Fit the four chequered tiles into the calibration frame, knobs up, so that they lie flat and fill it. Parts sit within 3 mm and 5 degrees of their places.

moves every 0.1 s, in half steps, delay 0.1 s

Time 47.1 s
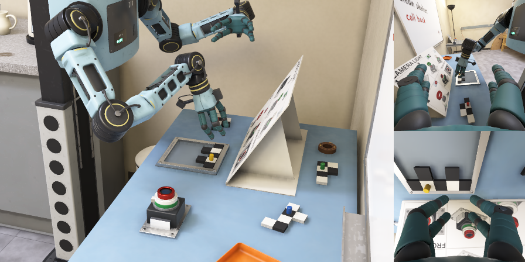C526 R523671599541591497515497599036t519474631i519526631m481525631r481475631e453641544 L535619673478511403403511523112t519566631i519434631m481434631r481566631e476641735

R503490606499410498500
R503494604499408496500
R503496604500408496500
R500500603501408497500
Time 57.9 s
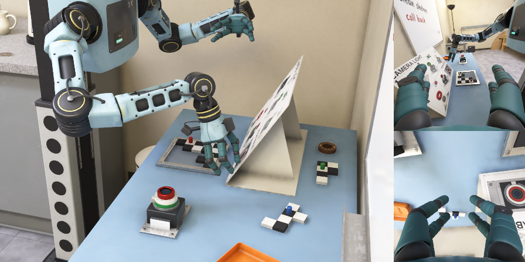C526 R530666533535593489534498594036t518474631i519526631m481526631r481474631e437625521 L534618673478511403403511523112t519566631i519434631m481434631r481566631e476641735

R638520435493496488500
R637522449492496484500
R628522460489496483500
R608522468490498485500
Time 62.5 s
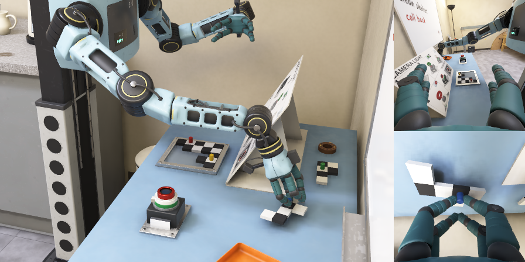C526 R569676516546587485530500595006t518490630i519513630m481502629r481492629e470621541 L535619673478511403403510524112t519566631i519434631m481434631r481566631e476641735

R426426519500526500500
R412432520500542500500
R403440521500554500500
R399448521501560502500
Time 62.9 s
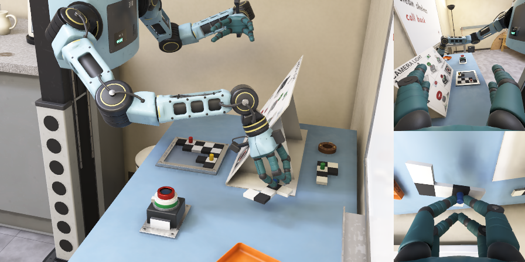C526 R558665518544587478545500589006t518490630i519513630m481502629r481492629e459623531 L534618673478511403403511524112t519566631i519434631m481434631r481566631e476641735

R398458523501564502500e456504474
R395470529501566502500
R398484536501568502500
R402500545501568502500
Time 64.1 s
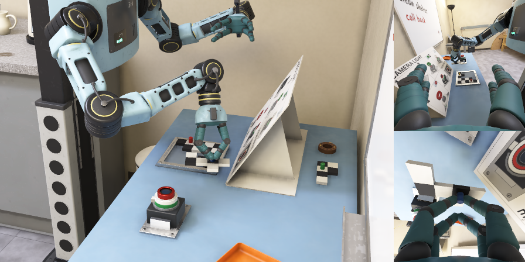C526 R518666547508587452599499515006t518490630i519513630m481502629r481492629e450631531 L534619673478511403403511524112t519566631i519434631m481434631r481566631e476641735

R449520637501532504500e586434525
R451518642501528504500e591448549
R455520641501522502500e583462561
R459526629e571474565
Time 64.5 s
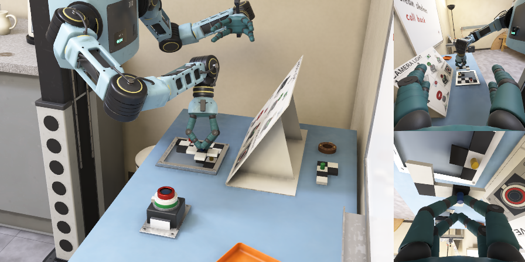C526 R510669569499587451600500498006t518490630i519513630m481502629r481492629e464620533 L535619673478511403403510524112t519566631i519434631m481434631r481566631e476641735

R466534603e556480558
R474540567e539482541
R484536536503502501500e524484525
R491524516
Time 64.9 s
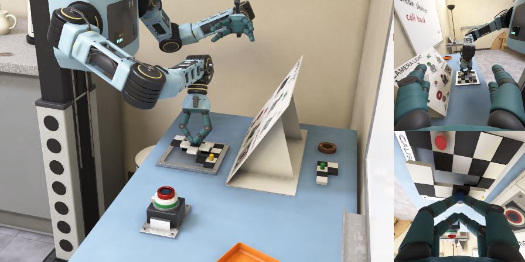C526 R505675585497587451600500494006t518490630i519513630m481502629r481492629e474616543 L535619673478511403403511524112t519566631i519434631m481434631r481566631e476641735

hold
hold
hold
R497500499
hold
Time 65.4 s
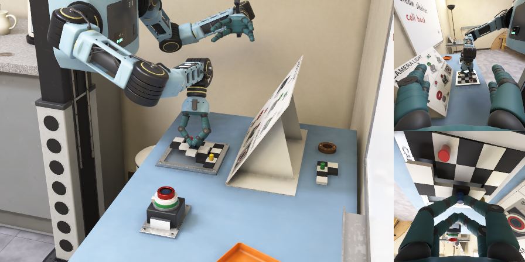C526 R505677587496588452600501493006t518490630i519513630m481502629r481492629e475615545 L535619673478511403403511523112t519566631i519434631m481434631r481566631e476641735

hold
hold
R499500496
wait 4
R498502501502498499500
R498504501501498497500e504490499
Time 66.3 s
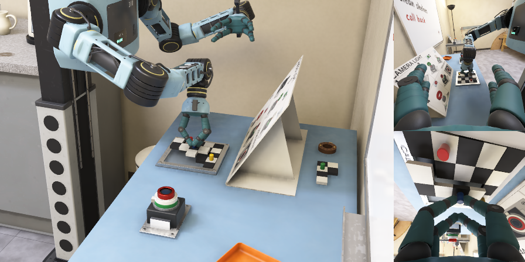C526 R505677586496588452600501493006t518490630i519513630m481502629r481492629e475615544 L535619673478511403403511523112t519566631i519434631m481434631r481566631e476641735

R498508501501498497500t500516492i500473485e506486500
R497510499e506484500
R497510499e508484504
R497512499e508486504
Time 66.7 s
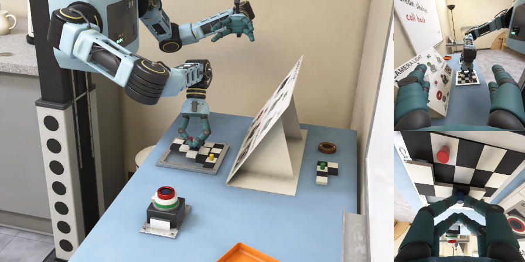C526 R505679586498588452600499494006t518490630i519513630m481502629r481492629e476614544 L535619673478511403403511523112t519566631i519434631m481434631r481566631e476641735

R497512499e508486505
R499512498e508486505
R497512499
R497510499
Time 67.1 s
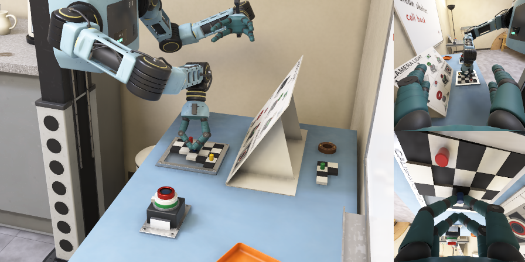C526 R505681586498588452600499494006t518490630i519513630m481502629r481492629e477611545 L535619673478511403403511523112t519566631i519434631m481434631r481566631e476641735

hold
hold
R498502501
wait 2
R499500498t500513494i500478489m500483489r500519490
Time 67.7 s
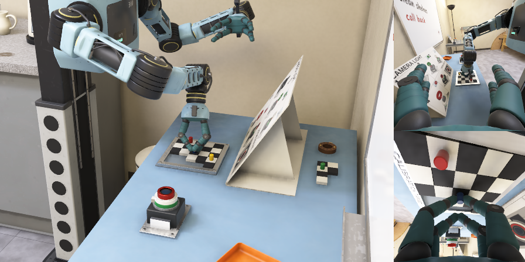C526 R505682586498588453600499494006t518490630i519513630m481503629r481492629e477611545 L535619673478511403403511524112t519566631i519434631m481434631r481566631e476641735

R499498498t500505498i500491497m500493497r500507497
R499496498t500499500i500501500m500501500r500499500
R499492498t500497500i500503500m500503500r500497500 L497498499
R497478499t500496500i500505500m500505500r500495500
R497460499504500499500t500485500i500515500m500519501r500486501e503470490
R504444499518498491500i500513500m500519501r500486501e492452467
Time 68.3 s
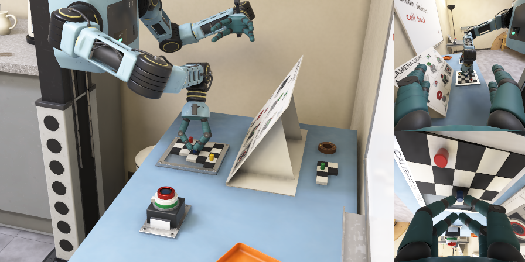C526 R505680586498588453600499494014t518486630i519517631m481506629r481488630e477611545 L535619673478511403403511523112t519566631i519434631m481434631r481566631e476641735

R510436498537498484500t500490500i500507500m500516501r500488501e470446437
R521440499555494471500t500497500m500509500e438460408
R528448500570490459500e404486391
R536454499574486447500m500502500
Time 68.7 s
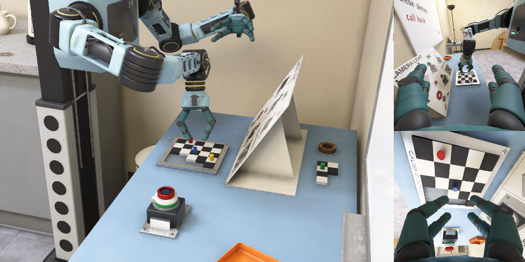C526 R508671587508596472599490495036t518474630i519526631m481524630r481475631e473603537 L535619673478511403403511523112t519566631i519434631m481434631r481566631e476641735

R538458499570482435500
R542458497564480427500
R543458495557480419500r500499500
R545458489549480415500
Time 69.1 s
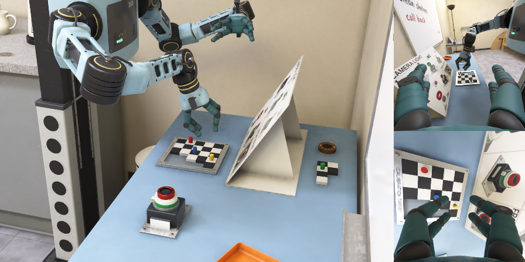C526 R515665588542590511591459495035t518474631i519526631m481525630r481475631e454604520 L534618673478511403403511523112t519566631i519434631m481434631r481566631e476641735

R547456482540482414500
R546460474530482416500
R542468469520482422500
R532480467508480431500
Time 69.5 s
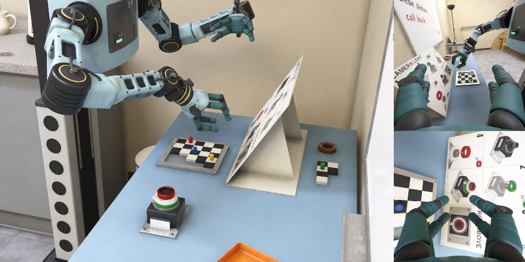C526 R525657586575558533564424489035t518474631i519526631m481525630r481474631e435607513 L534618673478511403403511524112t519566631i519434631m481434631r481566631e476641735

R523492464499480441500
R512498457487480447500
R504500447478484453500
R496496438469490456500
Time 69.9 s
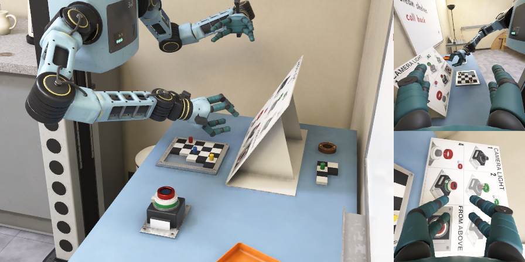C526 R529654580585531542536407495035t518474631i519526631m481525630r481474631e425613513 L535618673478511403403511524112t519566631i519434631m481434631r481566631e476641735

R490492427462494461500
R484488418454496464500
R484484412449498468500
R481484403444498470500
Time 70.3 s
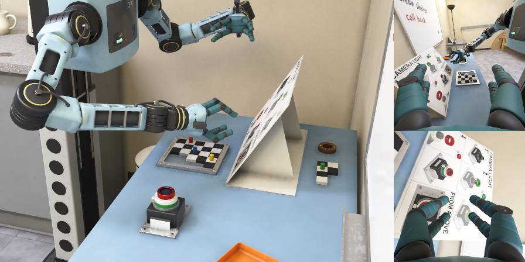C526 R528651569589521541515402516035t518474631i519526631m481525630r481474631e414619516 L534618673478511403403511524112t519566631i519434631m481434631r481566631e476641735

R480484394439496474500e428536536
R474488386434492478500e434538540
R470490379432486483500
R463494377433482487500
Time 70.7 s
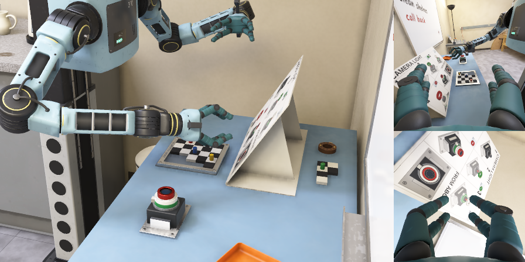C526 R525648553590520538500412548035t518474631i519526631m481525630r481474631e402624520 L534618673478511403403511524112t519566631i519434631m481434631r481566631e476641735

R459492379434478490500
R451492382437476496500
R446494384440474499500
R439496384441476503500
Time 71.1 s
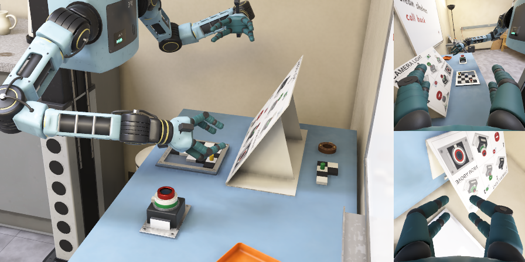C526 R519647533586530540488436575035t518474631i519526631m481525630r481474631e396625523 L534618673478511403403511524112t519566631i519434631m481434631r481566631e476641735

R434500386443478507500
R429504386444482510500
R426510387445488512500
R422512388445492514500
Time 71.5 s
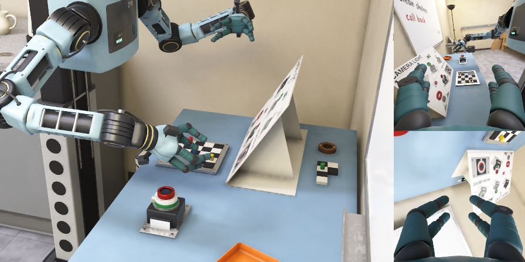C526 R509648515580546538479462590035t518474631i519526631m481525630r481474631e393621522 L534618673478511403403511524112t519566631i519434631m481434631r481566631e476641735

R420514389448496515500
R421514397452502514500
R427514408457504510500
R438514427466506506500
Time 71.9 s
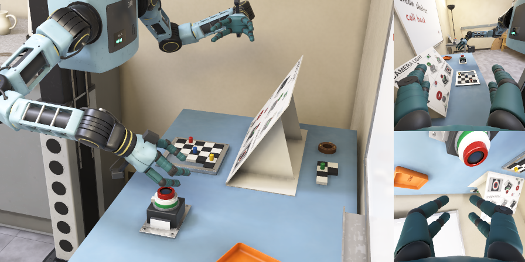C526 R496650497576560525479487597035t518474631i519526631m481525630r481474631e390619523 L534618673478511403403511524112t519566631i519434631m481434631r481566631e476641735

R454510445476504505500
R470506466486504503500
hold
R492502496496502501500
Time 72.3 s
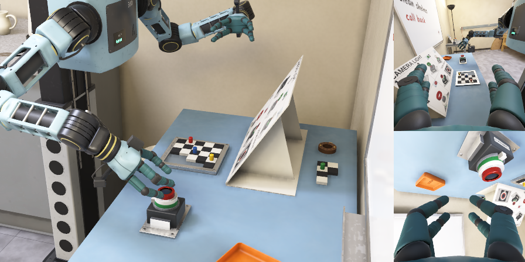C526 R490652489575564515481499598035t518474631i519526631m481525630r481474631e386619525 L534618673478511403403511524112t519566631i519434631m481434631r481566631e476640735

hold
R498500501
hold
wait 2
R499496503
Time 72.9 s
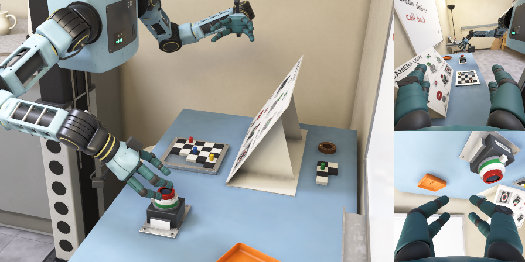C526 R489652488575565514482500598035t518474631i519526631m481525630r481474631e386619525 L534618673478511403403511524112t519566631i519434631m481434631r481566631e476640735

R500496504
hold
hold
hold
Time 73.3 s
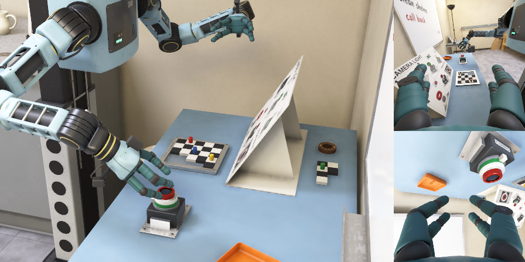C526 R489652488575565514482500598035t518474631i519526631m481525630r481474631e386619525 L534618673478511403403511524112t519566631i519434631m481434631r481566631e476640735

hold
B499497505
B498491515
B497483525
B495477535
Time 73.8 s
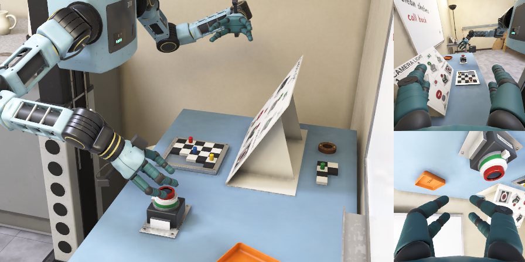C526 R493651489575565516479500598035t518474631i519526631m481525630r481474631e387619523 L532619675480511403403510521112t519566631i519434631m481434631r481566631e473640735

B494471544
B494465553
B493460561
B492456567
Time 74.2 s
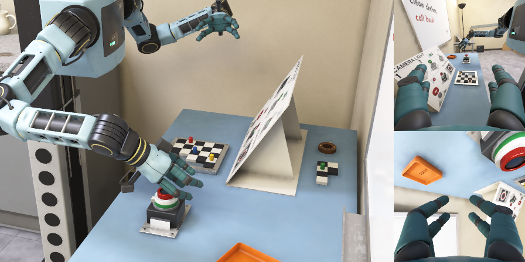C526 R507652488572565526465500594035t518474631i519526631m481525630r481474631e397619509 L520618677494511401401511507112t519566631i519434631m481434631r481566631e455640730

B492452572
B492450576
B492448579
B492447580
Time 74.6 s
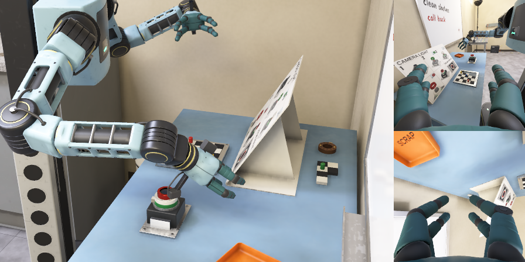C526 R530652491564565542445500584035t518474631i519526631m481525630r481474631e417619488 L501618679516511402402511485112t519566631i519434631m481434631r481566631e427640716

R500500500 B492448580
B492449578
B492451575
B492454571
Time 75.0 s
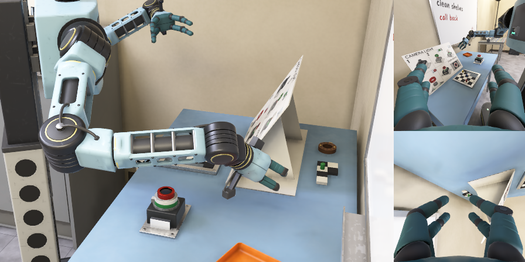C526 R553652500552565556427500568035t518474631i519526631m481525630r481474631e444619471 L480618676539511409408511462112t519566631i519434631m481434631r481566631e400640694

B492458565
B493462558
B494467550
B495473541
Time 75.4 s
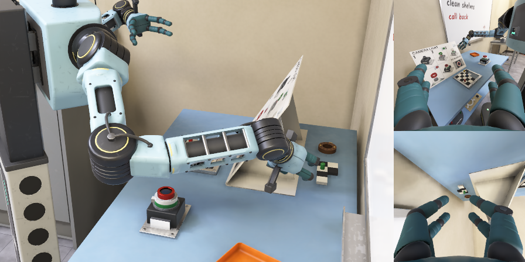C526 R569652511541565565415500553035t518474631i519526631m481525630r481474631e469619461 L465618669556511418417511445112t519566631i519434631m481434631r481566631e381641672

B496480531
B497486521
B498493511
hold
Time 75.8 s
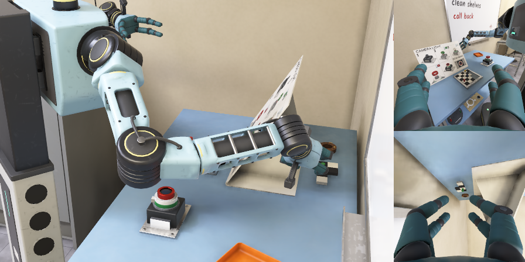C526 R576652517535565568411500546035t518474631i519526631m481525630r481474631e483619459 L458618666563511423422511438112t519566631i519434631m481434631r481566631e374640659

hold
hold
hold
hold
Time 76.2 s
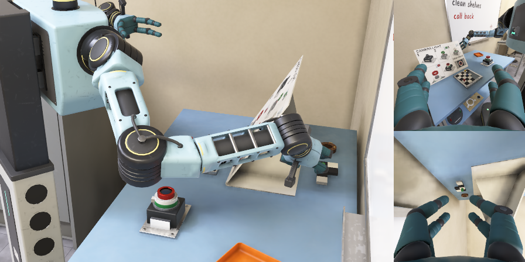C526 R576652518535565568411500546035t518474631i519526631m481525630r481474631e483619459 L458619666563511423422510438112t519566631i519434631m481434631r481566631e373640659

R506506504502498499500
R515514516506494498500
R528522530512488493500
R538530544522482490500
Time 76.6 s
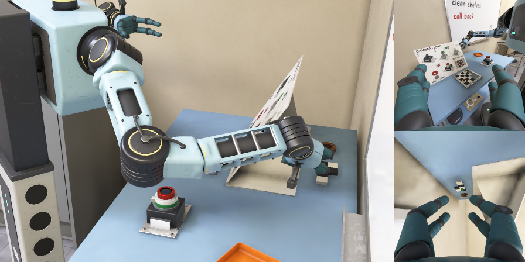C526 R577653519534563570410500544035t518474631i519526631m481525630r481474631e484619459 L458618666563511423422511438112t519566631i519434631m481434631r481566631e373640658

R545536562524480489500
R550538582522484490500
R550540599516490492500
R548542612509494495500e565538572
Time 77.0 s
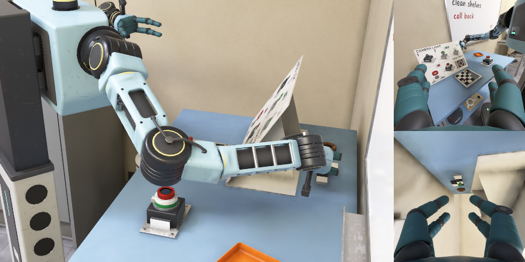C526 R585659530529552580406499535035t518474631i519526631m481525630r481474631e494622465 L458618666563511423422511438112t519566631i519434631m481434631r481566631e373640659

R545542624499494498500e566538584
R541542636492494501500
R539536639484492504500
R538530635479490506500
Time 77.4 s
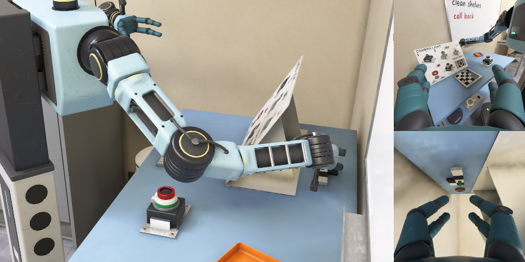C526 R592667549526552581405499531035t518474631i519526631m481525630r481474631e504628478 L458618666563511423422511438112t519566631i519434631m481434631r481566631e373640658

R537524623478488504500
R533520605478490504500
R526520580484492502500
R517520556
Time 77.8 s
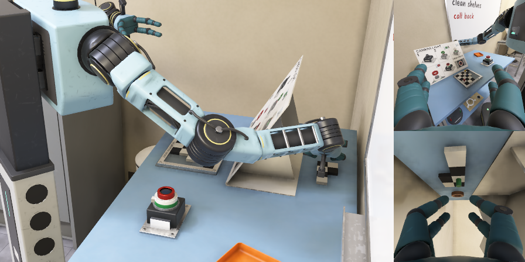C526 R598671568519561577403500525035t518474631i519526631m481525630r481474631e516629496 L458619666563511423422510438112t519566631i519434631m481434631r481566631e373640658

R508516531494498500500
hold
hold
hold
